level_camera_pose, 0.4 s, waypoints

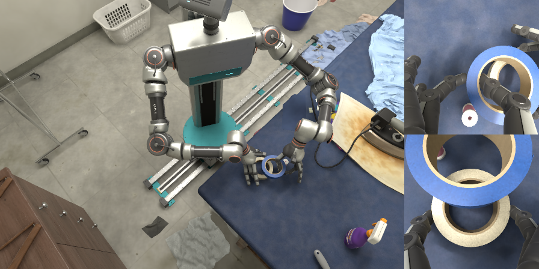R 232 1203 457, 53 82 -22, -30 -5 -95, 104, tips 0 -62 145, 23 101 130, 0 60 147, -23 101 130. L 336 1147 414, -27 84 -48, -89 -2 46, 11, tips 0 16 144, 23 -78 145, 0 -12 146, -23 -78 145. Base. Camera 2006, -3 88 47, 100 4 0
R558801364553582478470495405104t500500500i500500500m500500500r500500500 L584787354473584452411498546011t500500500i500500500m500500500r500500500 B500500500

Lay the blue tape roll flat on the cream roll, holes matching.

R558801364553582478470495405086t500515503i500494505m500468501r500494505 L576791356471584454414498551001t500481491i500499500m500528485
